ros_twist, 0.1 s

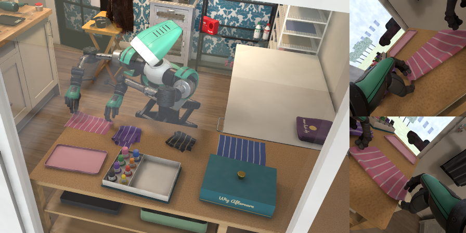R 586 -215 837, 17 7 -98, 81 56 18, 34, tips 15 22 124, 24 71 125, 6 72 125, -10 41 66, -22 39 59. L 499 -17 832, 16 9 -98, -95 -25 -18, 34, tips 15 -22 125, 24 -71 125, 6 -71 125, -10 -40 66, -22 -39 59. Base. Camera 1556 1143 1993, -67 -46 -59, -61 79 7

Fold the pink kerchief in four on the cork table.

right_twist: {linear: {x: 0.039, y: -0.026, z: 0.050}, angular: {x: -0.12, y: 0.29, z: -0.39}}
right_gripper: {position: 0.034}
right_thumb: {thumb_x: 0.000, thumb_y: 0.000, thumb_z: 0.000}
right_index: {index_x: 0.000, index_y: 0.000, index_z: 0.000}
right_middle: {middle_x: 0.000, middle_y: 0.000, middle_z: 0.000}
right_ring: {ring_x: 0.000, ring_y: 0.000, ring_z: 0.000}
right_little: {little_x: 0.000, little_y: 0.000, little_z: 0.000}
left_twist: {linear: {x: -0.020, y: 0.016, z: 0.071}, angular: {x: 0.00, y: 0.00, z: 0.00}}
left_gripper: {position: 0.034}
left_thumb: {thumb_x: 0.000, thumb_y: 0.000, thumb_z: 0.000}
left_index: {index_x: 0.000, index_y: 0.000, index_z: 0.000}
left_middle: {middle_x: 0.000, middle_y: 0.000, middle_z: 0.000}
left_ring: {ring_x: 0.000, ring_y: 0.000, ring_z: 0.000}
left_little: {little_x: 0.000, little_y: 0.000, little_z: 0.000}
cmd_vel: {linear: {x: 0.000, y: 0.000}, angular: {z: 0.00}}
